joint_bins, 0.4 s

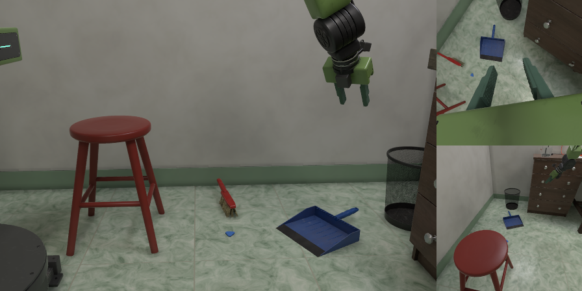R joints -10 63 88 -90 -21 -126, 1042 262 604, 39 43 -81, 78 -63 4, 52. Torso joints 527. Base. Camera 645 -799 824, 2 95 -31, 100 -2 0

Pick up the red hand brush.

134 143 108 34 106 178 127 128 128 128 128
